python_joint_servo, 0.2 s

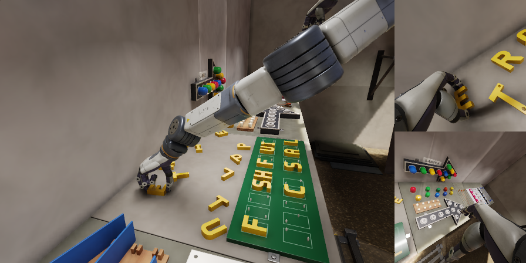R joints 99 10 -76 100 -116 102 -96, 516 58 461, 0 0 -100, 100 0 0, 96, tips 15 -12 123, 21 106 124, 4 106 125, -13 107 122, -28 104 102. L joints -39 60 16 68 39 -31 59, 261 769 16, 0 0 -100, -45 -89 0, 52, tips 15 -12 125, 24 -79 126, 6 -79 125, -10 -40 66, -21 -39 59. Torso joints 883. Base. Camera -345 784 413, 91 -22 -34, -25 -97 -3
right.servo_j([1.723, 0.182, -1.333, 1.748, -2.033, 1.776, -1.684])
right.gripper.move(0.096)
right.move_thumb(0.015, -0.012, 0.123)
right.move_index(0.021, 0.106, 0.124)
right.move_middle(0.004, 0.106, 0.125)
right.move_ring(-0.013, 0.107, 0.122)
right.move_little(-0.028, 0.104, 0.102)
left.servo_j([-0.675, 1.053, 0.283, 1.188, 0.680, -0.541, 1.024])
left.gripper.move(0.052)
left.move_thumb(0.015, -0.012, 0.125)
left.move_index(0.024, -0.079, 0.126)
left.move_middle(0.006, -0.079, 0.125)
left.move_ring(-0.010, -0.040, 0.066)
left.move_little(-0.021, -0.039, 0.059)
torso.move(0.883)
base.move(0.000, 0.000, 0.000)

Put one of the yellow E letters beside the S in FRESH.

right.servo_j([1.723, 0.181, -1.333, 1.747, -2.033, 1.776, -1.684])
left.servo_j([-0.672, 1.051, 0.280, 1.185, 0.679, -0.540, 1.024])
left.gripper.move(0.036)
left.move_thumb(0.016, -0.028, 0.123)
left.move_index(0.023, -0.071, 0.125)
left.move_middle(0.006, -0.072, 0.123)
left.move_ring(-0.010, -0.040, 0.064)
left.move_little(-0.020, -0.039, 0.056)
